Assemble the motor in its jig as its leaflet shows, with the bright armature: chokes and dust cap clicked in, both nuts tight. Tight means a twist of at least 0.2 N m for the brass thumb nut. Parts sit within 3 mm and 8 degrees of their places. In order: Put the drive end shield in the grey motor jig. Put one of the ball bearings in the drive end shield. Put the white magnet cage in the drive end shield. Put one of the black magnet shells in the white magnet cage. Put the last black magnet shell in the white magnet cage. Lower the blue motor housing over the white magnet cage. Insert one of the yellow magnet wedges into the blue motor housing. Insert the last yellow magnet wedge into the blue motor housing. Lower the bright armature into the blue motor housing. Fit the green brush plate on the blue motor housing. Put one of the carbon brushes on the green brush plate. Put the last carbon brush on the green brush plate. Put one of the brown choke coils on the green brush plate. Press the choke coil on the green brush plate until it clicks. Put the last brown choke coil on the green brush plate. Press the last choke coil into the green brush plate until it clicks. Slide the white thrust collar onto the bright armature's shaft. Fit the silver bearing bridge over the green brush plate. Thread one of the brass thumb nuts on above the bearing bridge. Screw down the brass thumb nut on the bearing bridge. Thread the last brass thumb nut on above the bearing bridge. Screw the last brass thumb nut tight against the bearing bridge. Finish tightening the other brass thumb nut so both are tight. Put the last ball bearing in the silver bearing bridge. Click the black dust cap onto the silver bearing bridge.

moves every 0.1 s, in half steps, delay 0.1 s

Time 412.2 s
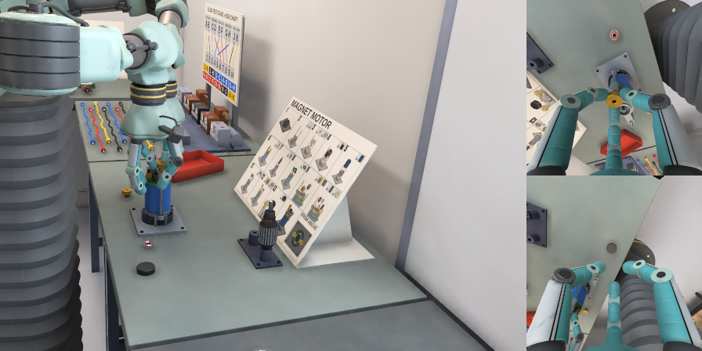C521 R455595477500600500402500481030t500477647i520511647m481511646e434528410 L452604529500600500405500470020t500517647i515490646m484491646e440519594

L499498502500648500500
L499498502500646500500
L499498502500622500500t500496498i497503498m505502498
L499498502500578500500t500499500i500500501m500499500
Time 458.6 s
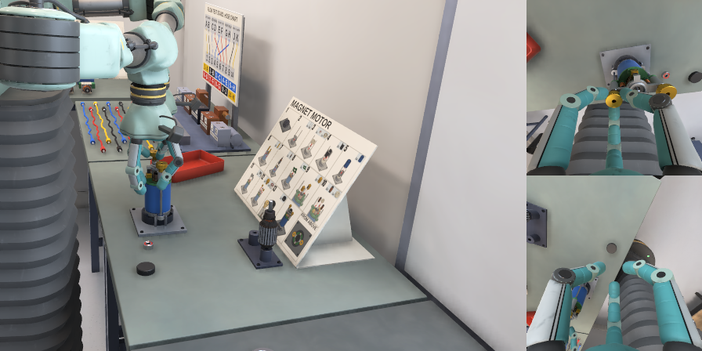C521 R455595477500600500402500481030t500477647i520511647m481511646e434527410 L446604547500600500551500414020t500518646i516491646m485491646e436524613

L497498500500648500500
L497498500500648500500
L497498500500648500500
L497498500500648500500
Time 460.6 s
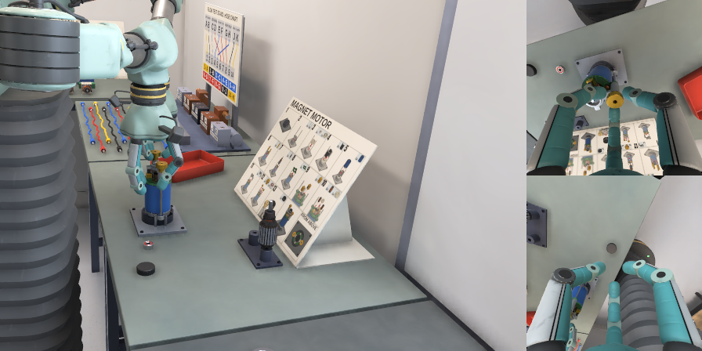C521 R455595477500600500402500481030t500477647i520511647m481511646e434527410 L446604547500600500441500581029t500523646i519489646m481489646e435508605

Li501499500
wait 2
L497498500500454500500
L497498500500408500500
L497498500500372500500
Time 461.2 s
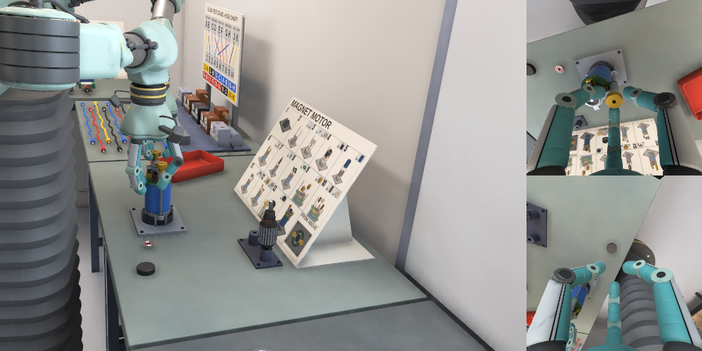C521 R455595477500600500402500481030t500477647i520511647m481511646e434527410 L446604547500600500437500578031t500523647i520488646m480488646e435508606

L498498503500358500500
L498498503500354500500
L498498503500352500500
L497496500501352498500
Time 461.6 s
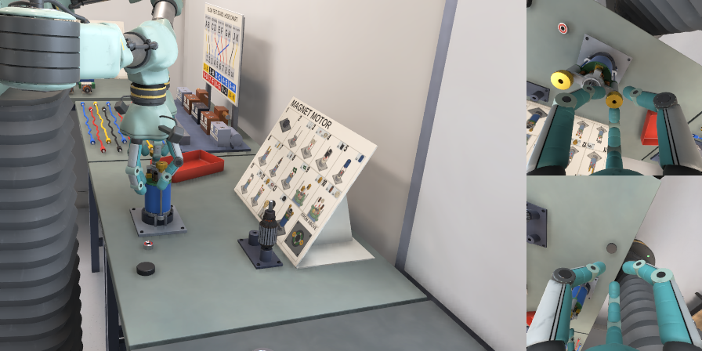C521 R455595477500600500402500481030t500477647i520511647m481511646e434527410 L446604547499600500401499514031t500523647i520488646m480488646e436511608

L497496500501352498500
L497498500501354498500
L497498500498354499500
L496498502498354499500
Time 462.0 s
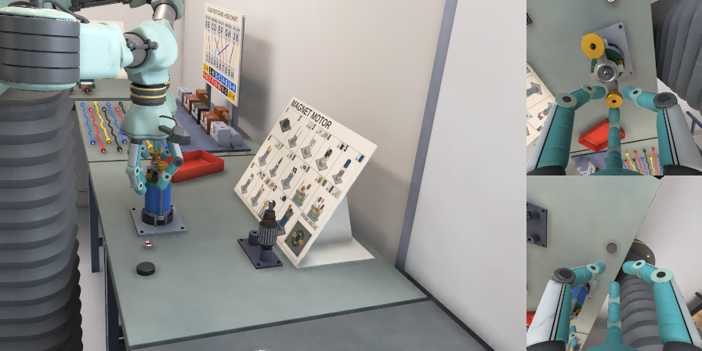C521 R455595477500600500402500481030t500477647i520511647m481511646e434527410 L446604547500600501423500437031t500523647i520488646m480488646e436515609

L496496502500352500500
L496498502500352500500
L499498502500352500500
L499498502500352500500
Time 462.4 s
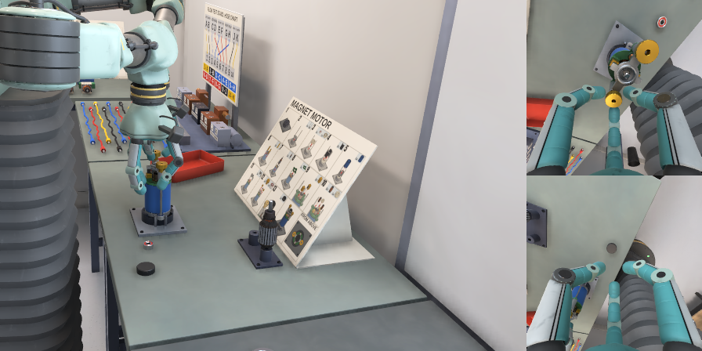C521 R455595477500600500402500481030t500477647i520511647m481511646e434527410 L446604547500600500494500400031t500523647i520488646m480488646e436520612

L499498502500352500500
L496498502500354500500
L496498502501354498500
L496498502500354500500
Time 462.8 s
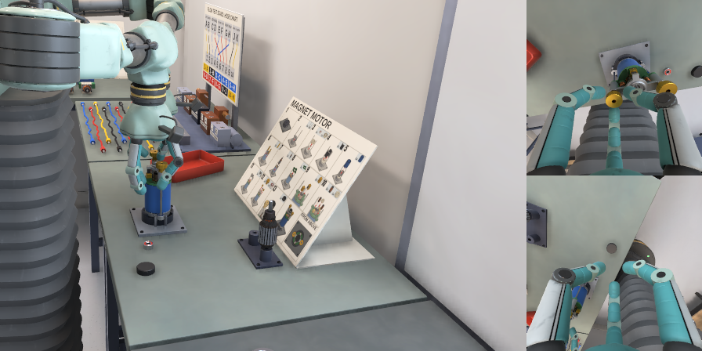C521 R455595477500600500402500481030t500477647i520511647m481511646e434527410 L446604547499600500576500435031t500523647i520488646m480488646e436527614

L497496500500352500500
L497498500500352500500
L497498500500352500500
L496498502500352500500
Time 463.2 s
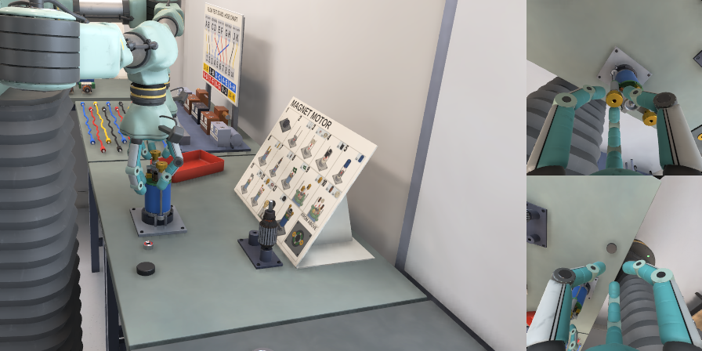C521 R455595477500600500402500481030t500477647i520511647m481511646e434527410 L446604547500600500600500502031t500523647i520488646m480488646e436532615

L496498502500352500500
L496498502500354500500
L499496502500354500500
L499496502500354500500
